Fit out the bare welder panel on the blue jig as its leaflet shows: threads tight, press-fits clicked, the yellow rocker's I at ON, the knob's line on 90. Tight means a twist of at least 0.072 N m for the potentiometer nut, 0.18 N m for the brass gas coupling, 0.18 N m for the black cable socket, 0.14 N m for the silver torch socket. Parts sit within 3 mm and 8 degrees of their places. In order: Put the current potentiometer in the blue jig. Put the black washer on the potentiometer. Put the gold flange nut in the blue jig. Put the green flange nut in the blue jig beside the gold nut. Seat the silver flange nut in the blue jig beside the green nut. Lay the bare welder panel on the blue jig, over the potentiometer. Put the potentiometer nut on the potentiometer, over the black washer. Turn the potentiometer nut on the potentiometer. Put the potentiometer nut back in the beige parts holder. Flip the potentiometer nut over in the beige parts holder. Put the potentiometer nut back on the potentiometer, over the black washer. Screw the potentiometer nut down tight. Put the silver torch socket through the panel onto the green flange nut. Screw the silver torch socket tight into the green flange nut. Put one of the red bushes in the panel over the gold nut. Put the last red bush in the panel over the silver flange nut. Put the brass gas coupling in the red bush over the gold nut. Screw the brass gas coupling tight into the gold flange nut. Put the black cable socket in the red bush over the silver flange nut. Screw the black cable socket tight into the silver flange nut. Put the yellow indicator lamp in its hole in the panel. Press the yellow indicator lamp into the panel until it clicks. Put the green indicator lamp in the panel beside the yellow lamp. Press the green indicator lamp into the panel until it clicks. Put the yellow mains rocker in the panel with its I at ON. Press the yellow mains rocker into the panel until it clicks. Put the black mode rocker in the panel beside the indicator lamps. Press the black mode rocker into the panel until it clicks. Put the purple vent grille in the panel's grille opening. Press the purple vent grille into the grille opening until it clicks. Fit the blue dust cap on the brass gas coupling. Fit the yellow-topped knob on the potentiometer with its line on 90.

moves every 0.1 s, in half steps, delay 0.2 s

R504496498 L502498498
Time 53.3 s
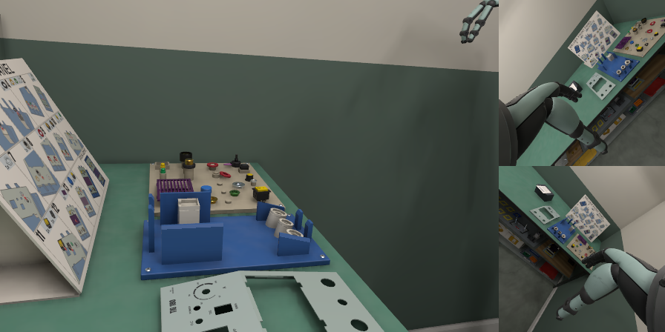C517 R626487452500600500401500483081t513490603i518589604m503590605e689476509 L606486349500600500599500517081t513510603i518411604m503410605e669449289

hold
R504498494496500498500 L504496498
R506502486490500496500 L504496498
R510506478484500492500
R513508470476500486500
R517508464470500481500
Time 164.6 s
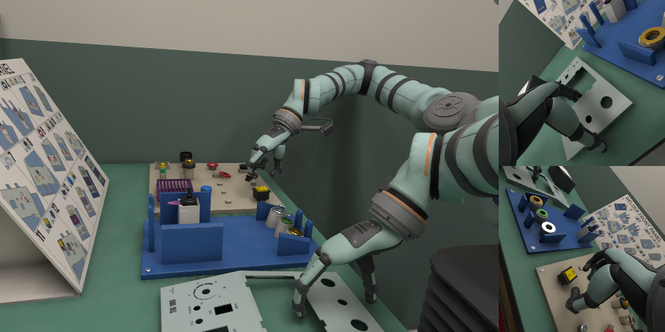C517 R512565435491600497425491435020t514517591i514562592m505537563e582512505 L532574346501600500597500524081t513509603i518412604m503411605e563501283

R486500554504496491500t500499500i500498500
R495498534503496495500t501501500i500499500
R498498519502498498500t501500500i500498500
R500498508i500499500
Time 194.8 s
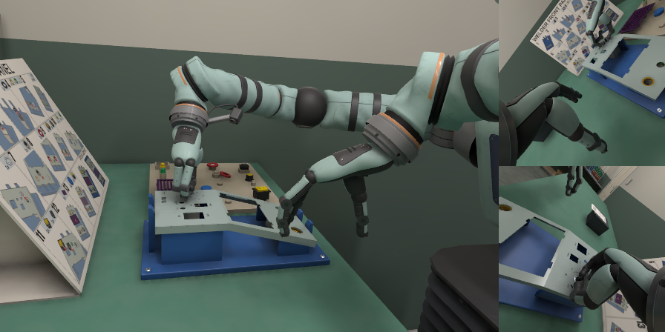C517 R479560391500600499493499400004t514526591i515548592m505536562e536528457 L527551352496600500600504506081t513510603i517412605m503412605e567494281

R502498502500530500500m500500497
R502498502500574500500
R503496504500600500500i500490495m500500497e518464547
R503496504500608500500
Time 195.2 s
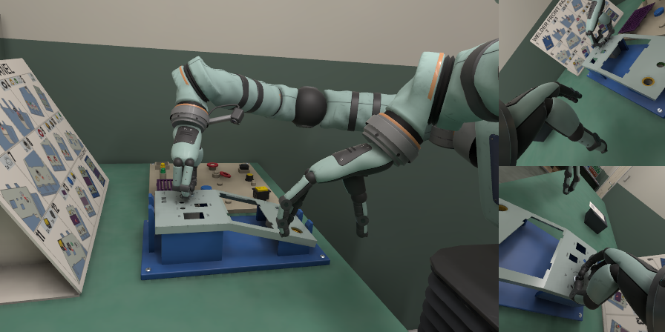C517 R479560391500600500483500401003t515527591i517548592m505536558e537528459 L527551352496600500600504506081t513510603i517412605m503412605e567494281

R502498502498610500500
R504498501498610500500i502490494m500500498
R504498501500610500500
R504498501502610500500
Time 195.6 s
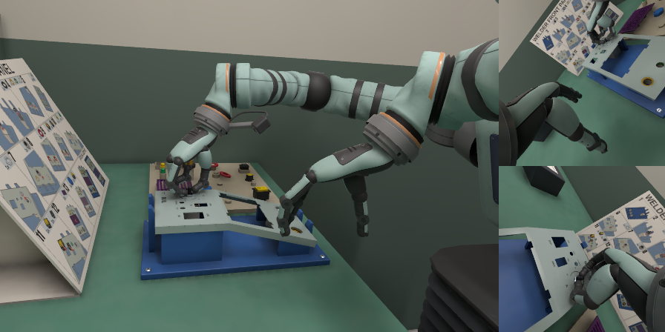C517 R479560392501600500418500443003t514526591i515548592m505536556e540519467 L527551352496600500600504506081t513510603i517412605m503412605e567494281

R504498501502610502500m500501498
R504498501502610502500
R504496499502582502500
R504496499502536502500
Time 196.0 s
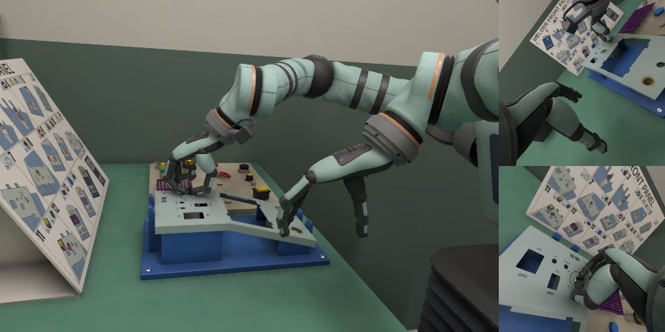C517 R480560392501600499403501523003t514526591i515548592m506537554e537510455 L527551352496600500600504506081t513510603i517412605m503412605e567494281

hold
R502496502502500500500t501507497i501493496
Rt501505498i501495497
hold
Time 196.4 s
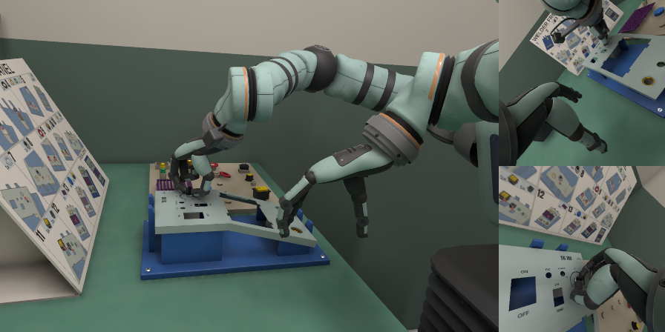C517 R480560392500600499417500556004t514526591i515548592m506537553e536507445 L527551352496600500600504506081t513510603i517412605m503412605e567494281

Rt500502499i500498499
R502498502500496500500t499500500i500500501
R502498502500468500500t500499500i500501500
R502498500500426500500t500498500i500502500
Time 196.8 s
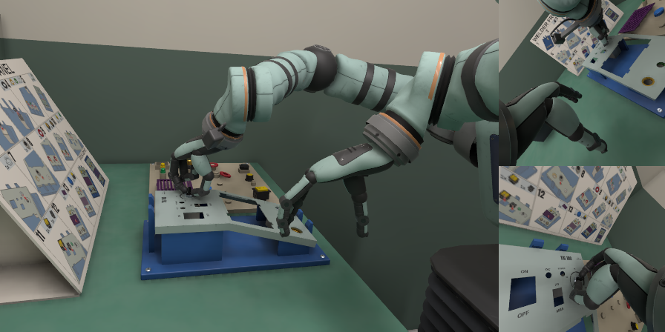C517 R480560392500600500417500556004t514526591i515548592m506537553e536507445 L527551352496600500600504506081t513510603i517412605m503412605e567494281

R500498500500400500500t500497500i500503500e510540578
R500498502498392500500t500496500i500504500
R500496500498390500500t500498500i499505500m500500502
R502496498498390500500t501500500m500499505
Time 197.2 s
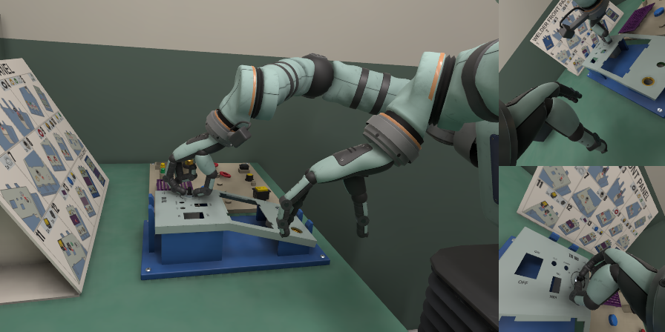C517 R480560392501600500401501512007t514525591i515550592m506537553e538511456 L527551352496600500600504506081t513510603i517412605m503412605e567494281

R502496498498390500500t500501500m500500505
R500496498498392500500t500501500m500500505
R500498498498392500500m500500505
R502498498498390500500
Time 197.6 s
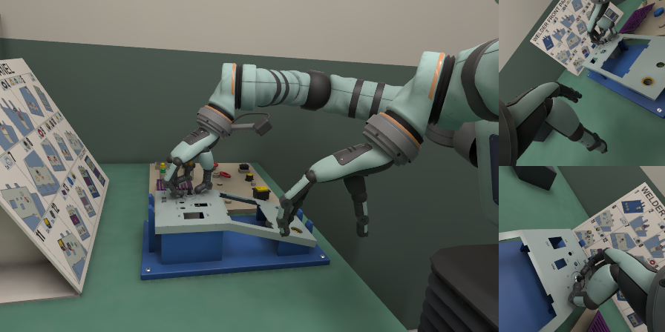C517 R480560392501600501425501434010t515523591i514555592m506537557e540520467 L527551352496600500600504506081t513510603i517412605m503412605e567494281

R504498497498418500500m500500503
R505496497498464500500
Ri500500499
R504496499
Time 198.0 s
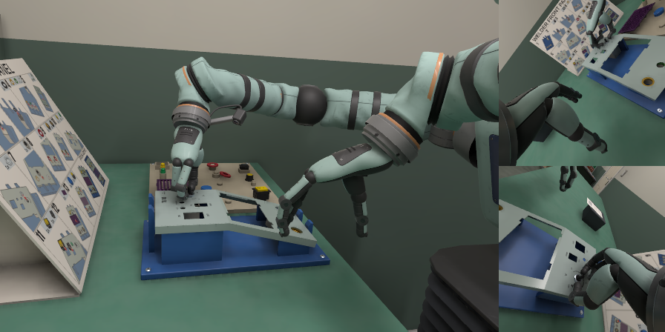C517 R479560391500600500489500401010t514524591i514555592m506537561e537528458 L527551352496600500600504506081t513510603i517412605m503412605e567494281

Ri500499500
Rt500505500i500495500
hold
Ri501495500
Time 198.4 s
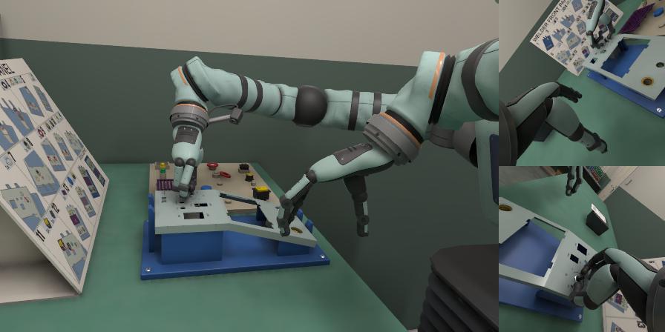C517 R479560391500600499493499400010t514524591i514555592m506537562e537528458 L527551352496600500600504506081t513510603i517412605m503412605e567494281

Ri500495500
Rt500497500i500495500
Rt500499498i500498498
Rt501504497i501495496m500500498
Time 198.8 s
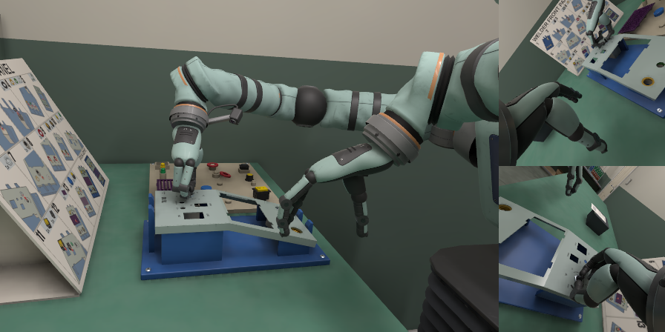C517 R479560391500600499492499400003t514528591i515550592m506537562e537528458 L527551352496600500600504506081t513510603i517412605m503412605e567494281

Rt501509495i501494495m500500497
R502496502500528500500t501509496
R502496502502574500500t501510496i502492496m500500497
R503496504500602500500i502491496m500500497
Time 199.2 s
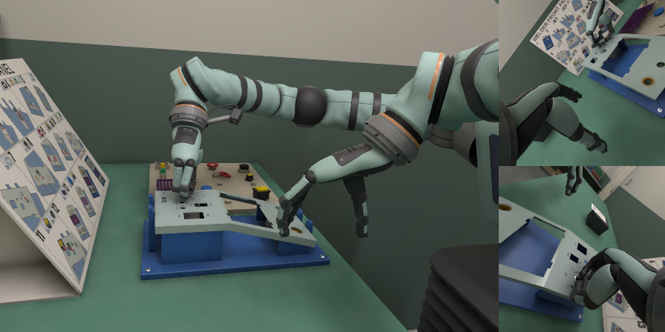C517 R479560391500600499492499400004t515526590i515549591m506537561e536528458 L527551352496600500600504506081t513510603i517412605m503412605e567494281

R503496504498608500500e514452530
R504498501498608500500m500500497
R504498501500610500500
R504498501500610500500
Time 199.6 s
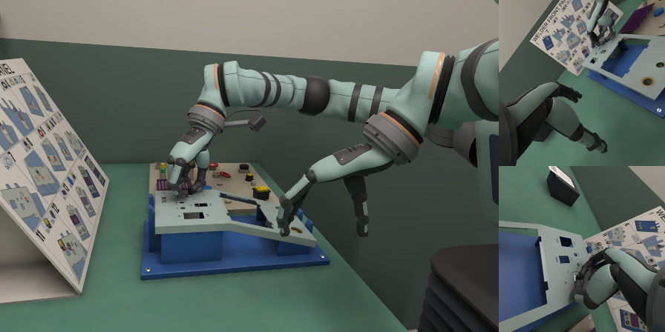C517 R479560392501600500431501427003t515527590i516549592m506537557e540520467 L527551352496600500600504506081t513510603i517412605m503412605e567494281

R504498499500610502500m500500498
R504498499502610502500
R504498499502610500500
R504498499502582502500
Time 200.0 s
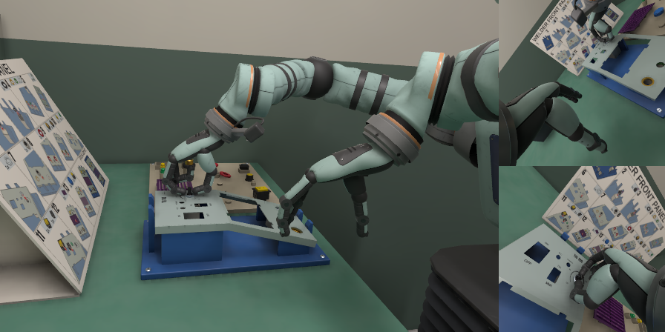C517 R480560392501600499400501502003t515527590i517549592m506537555e538511459 L527551352496600500600504506081t513510603i517412605m503412605e567494281

R504496499502538502500
hold
hold
Rm500501499
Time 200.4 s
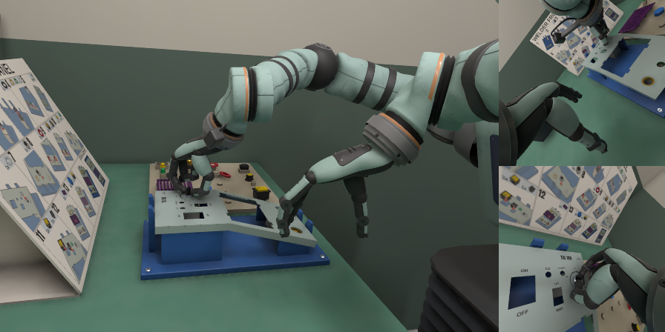C517 R480560392500600499417500555003t514527590i517549592m506537554e536506445 L527551352496600500600504506081t513510603i517412605m503412605e567495281

R502498500502498500500t501504498i500496498
R502498500500488500500t500499500i500500499m500499500
R502498500500450500500i500501500m500499501
R500500500500412500500t500498500i500502500
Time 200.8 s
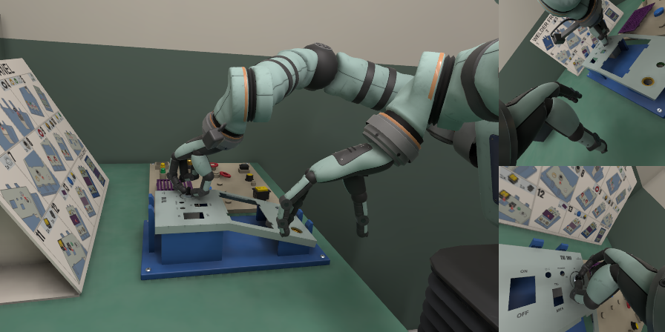C517 R480560392500600500417500556004t515527590i516549592m506538553e536506444 L527551352496600500600504506081t513510603i517412605m503412605e567494281

R500498500500396500500t500497500i500503500e512540579
R500496502500392500500t500496500i500504500
R502496500498390500500i500504500
R500498500498390500500t500499500i499503500m500500504
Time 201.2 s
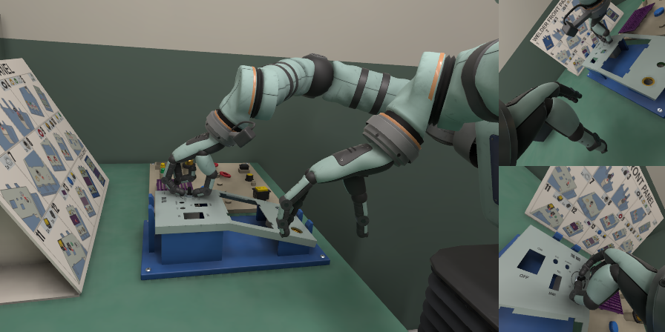C517 R480561392501600500400501503006t515525590i516551592m506537554e538511458 L527551352496600500600504506081t513510603i517412605m503412605e567494281

R500498500498390500500t500501500m500500505
R500496498498392500500i499501500m500500505
R502496498498392500500i499500500m500500505
R504498497498398500500
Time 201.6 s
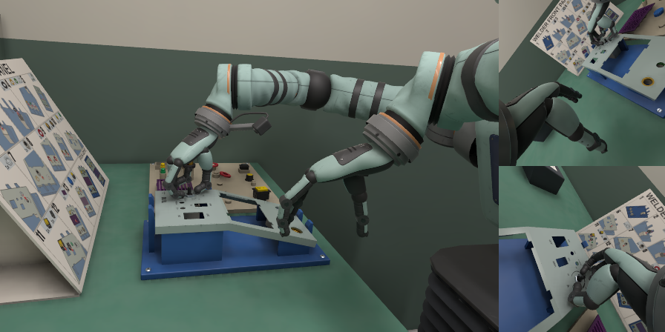C517 R480561392501600501430501428010t515523590i516555592m506537557e540520467 L527551352496600500600504506081t513510603i517412605m503412605e567494281

R504498497498436500500
R504496497498478500500
Rm500500501
hold
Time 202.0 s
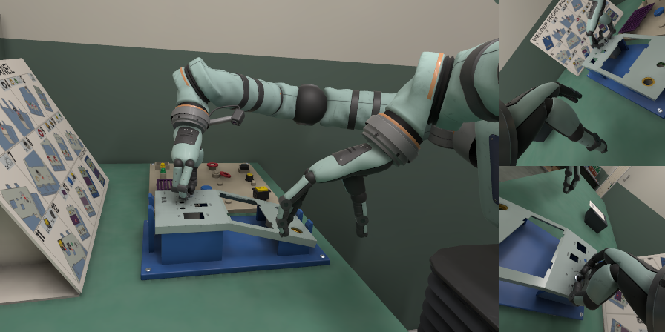C517 R479561391500600500491500400009t515524590i515555592m506537561e537527458 L527551352496600500600504506081t513510603i517412605m503412605e567494281

Rt500502500i500497500
Rt500505500i500495500
hold
Ri501495500
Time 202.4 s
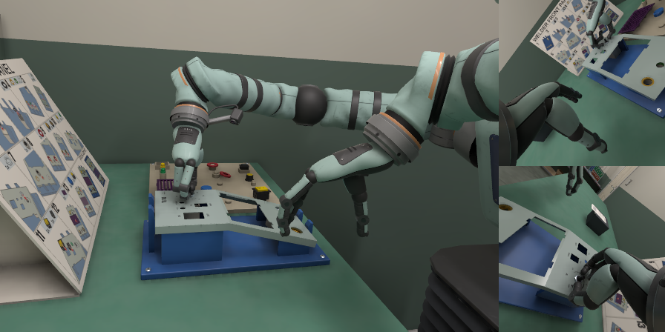C517 R479560391500600499493499400009t515524590i515554592m506536562e537527458 L527551352496600500600504506081t513510603i517412605m503412605e567494281

Rt500498500i500499500
Rt501501499i501496498m500500499
R502498500500508500500t501502498i501496497m500500498
R502498502502546500500t501503498i501496498m500500497
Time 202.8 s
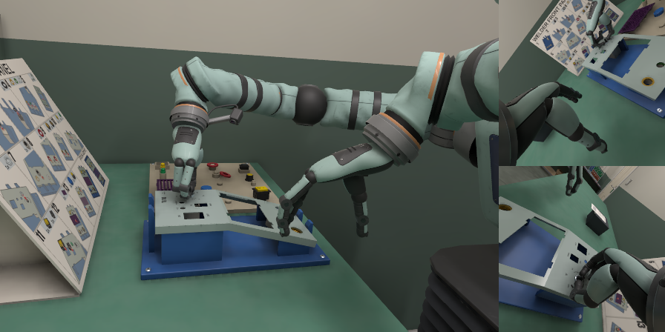C517 R479560391500600499493499400004t514527591i515550592m506536562e537527458 L527551352496600500600504506081t513510603i517412605m503412605e567494281

R503498504502588500500t500504498i501496498
R503496504500606500500t500505498i501495498m500500497
R503498504498608500500t500506498
R504498501498608500500i500494498m500500497e503450493
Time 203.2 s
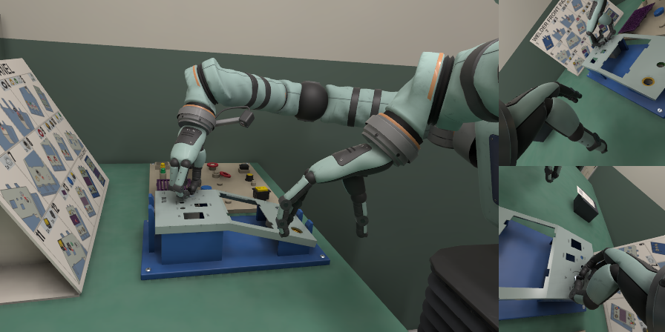C517 R479560391500600501468501405004t515526590i516549591m506537560e539524464 L527551352496600500600504506081t513510603i517412605m503412605e567494281

R504498501498610500500t500507498i500493497
R504498501500610500500
R504498501502610500500t501508497i502492496m500500498
R504498501502612502500t501509496i502491495
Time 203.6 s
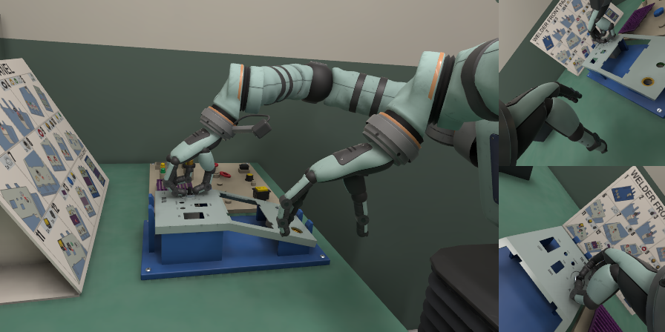C517 R479560392501600499405501469003t514527590i515549592m506537557e540514464 L527551352496600500600504506081t513510603i517412605m503412605e567494281

R504498499502604502500
R502498500502564502500m500501498
hold
R502498502502504500500
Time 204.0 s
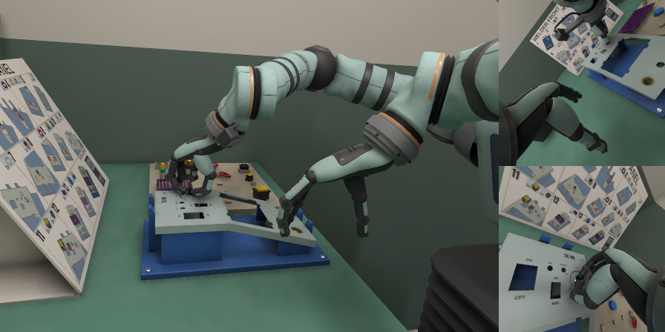C517 R480560392500600498412501548003t515527590i516549592m506537555e537506447 L527551352496600500600504506081t513510603i517412605m503412605e567494281

hold
hold
R502498500502498500500t501507497i501493497
R502498500500488500500t500502499i500497499
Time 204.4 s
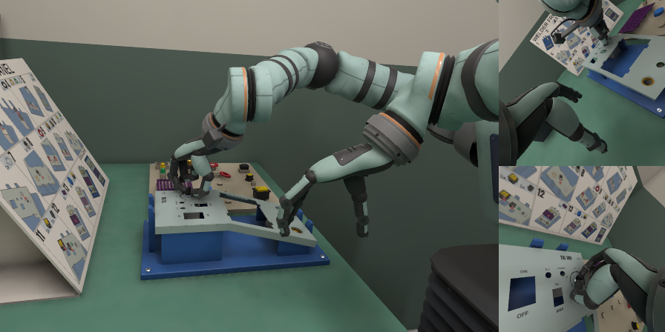C517 R480560392500600499417501556004t515527590i516549592m506538553e537505444 L527551352496600500600504506081t513510603i517412605m503412605e567494281

R502498500500452500500t500499500i500501500
R502500500500412500500t500498500e507530572
R500500500500394500500t500497500i500502500
R500496500498392500500t500497500i500503500
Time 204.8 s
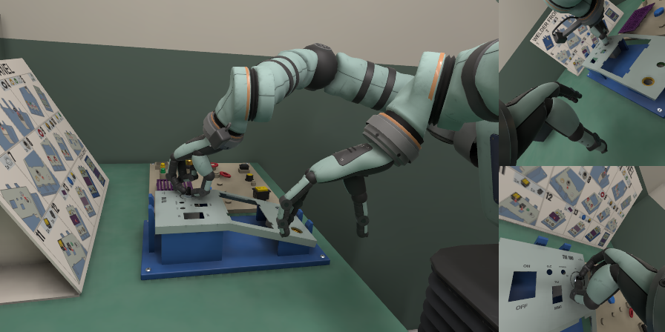C517 R480560392500600499413501549004t514527590i516549592m506538553e537506449 L527551352496600500600504506081t513510603i517412605m503412605e567494281

R500496500498390500500t500497500i500504500
R500496500498390502500t500499500i500504500m500500501
R502496500498390502500i499503500m500499504
R502498498498390500500t500501500m500500505
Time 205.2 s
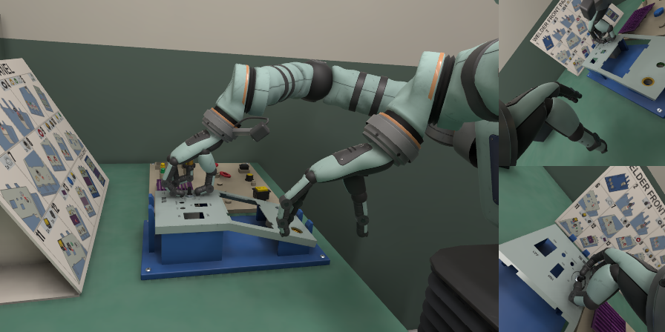C517 R480561392501600501407501463009t514524590i516552592m506538553e540515464 L527551352496600500600504506081t513510603i517412605m503412605e567494281

R500498498498392498500m500500505
R502496498498398500500m500500505
R504496497498436500500
R505498497498478500500
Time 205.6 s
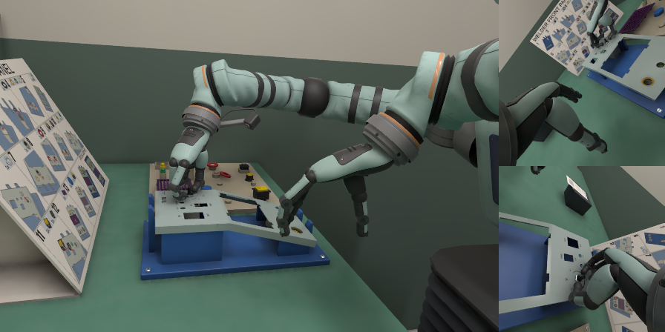C517 R479561392501600501465501406010t514524590i515555592m506537558e538524463 L527551352496600500600504506081t513510603i517412605m503412605e567494281

R504496499m499500502
hold
Rt500502500i500497500
Rt500504500i500495500
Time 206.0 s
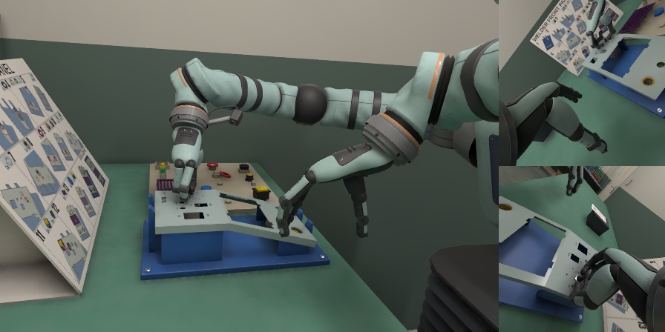C517 R479561391500600499493499400009t514524590i515555592m506537562e537527458 L527551352496600500600504506081t513510603i517412605m503412605e567494281

Rt500504500
Ri500495500
Rt500498500i501495500
Rt501501499i501497498m500500499
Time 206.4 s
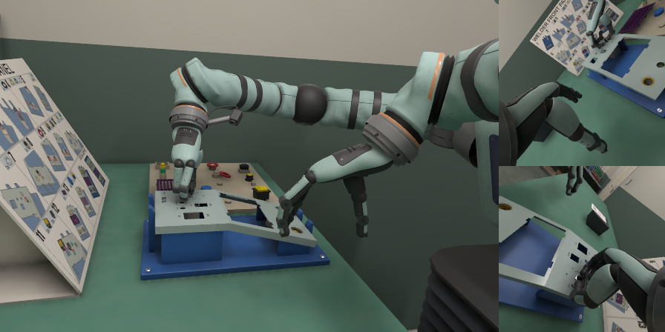C517 R479561391500600499493499400005t514526590i515552592m505537562e537527458 L527551352496600500600504506081t513510603i517412605m503412605e567494281

R502498500500508500500t501502499i501497498m500500498
R502498502502546500500t501505498i501497498m500500497
R501498504502588500500i500497499
R503498504500606500500m500500498
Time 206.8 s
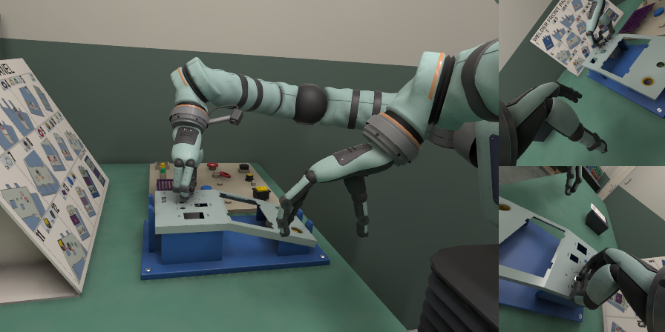C517 R479560391500600499490499400005t515525590i516549591m505537562e537526458 L527551352496600500600504506081t513510603i517412605m503412605e567494281

R504498501498608500500t501505499i500496499m500500498e512448518
R504498501498610500500
R504498501500610502500
R504498499500610502500t501506498i501495498m500500498
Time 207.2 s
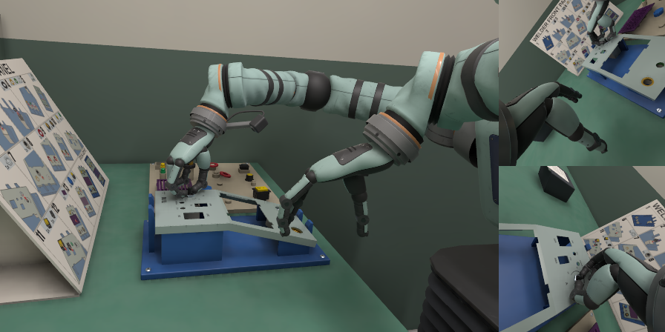C517 R479561392501600501433501426004t514527590i515549591m505537559e540518467 L527551352496600500600504506081t513510603i517412605m503412605e567494281

R504500499500610502500
R502500502500610500500t501507497i501493497m500500498
R504498501502604500500t502508497i501492497m500500498
R504498499504564501500
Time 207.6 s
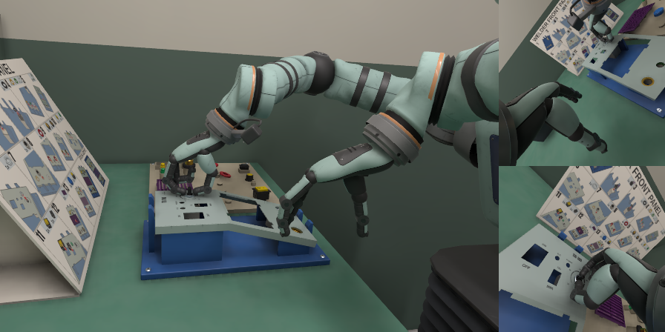C517 R480561392501600499400501510003t514527590i515549591m505537557e538508457 L527551352496600500600504506081t513510603i517412605m503412605e567495281

R502498500502522502500t502509496i502491496m500501498
hold
hold
hold
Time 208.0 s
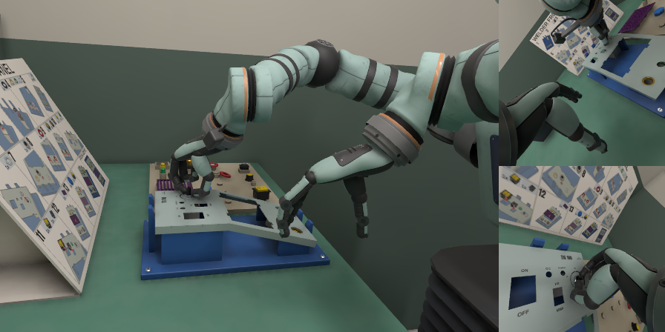C517 R480560392500600499417501556003t514527590i515549592m505537555e537504445 L527551351496600500600504506081t513510603i517412605m503412605e567495281

Ri500493496m500500499
R502500500502490500500t500504499i500497499
R502500500500452500500t500499500i501500500m500500501
R500500500500412500500i500501500m500500501e507530574
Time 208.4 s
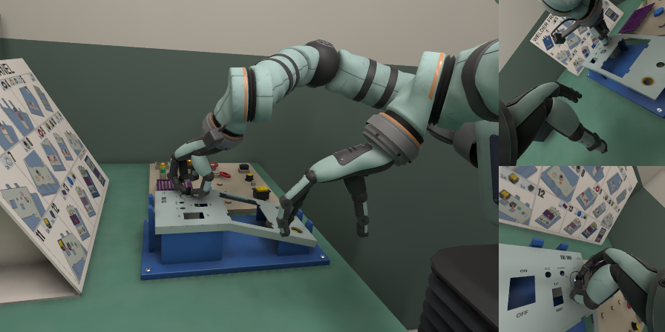C517 R480560392500600499417500556004t515527590i516549592m505538554e537504444 L527551352496600500600504506081t513510603i517412605m503412605e567495281

R500500500500394500500t500497500i500502500
R500498500500390500500t500497500i500503500
R500498500498390502500t500496500i500504500
R502498498498390502500t500498500
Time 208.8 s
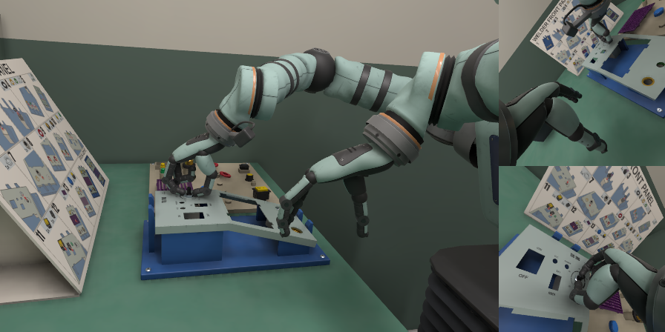C517 R480561392501600500400501504006t515526590i516550592m505538554e538509457 L527551352496600500600504506081t513510603i517412605m503412605e567495281

R502498498498390500500t500500501i500503500
R500498498498390500500t500501500i500502501
R500496498498390500500
R502498498498398500500
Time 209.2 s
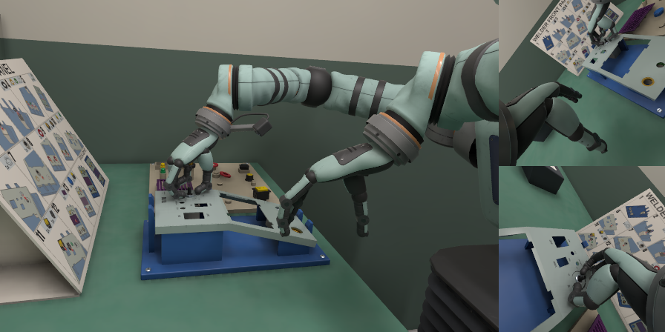C517 R480561392501600501430501429010t515523590i516553591m505538554e540518467 L527551352496600500600504506081t513510603i517412605m503412605e567495281

R504498497498436500500i500502500m500500501
R504498497498476500500
hold
hold
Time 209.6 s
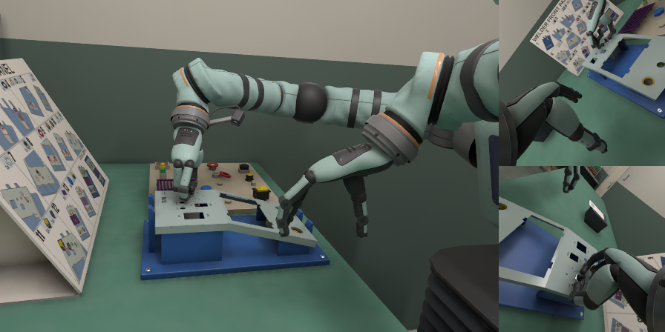C517 R479561391500600500491500400010t515524590i516554592m505538554e537526459 L527551352496600500600504506081t513510603i517412605m503412605e567495281

Rt500503500i498498500m500499507
Rt500505500i499495500
Rm500499506
Rt500501500i500495500
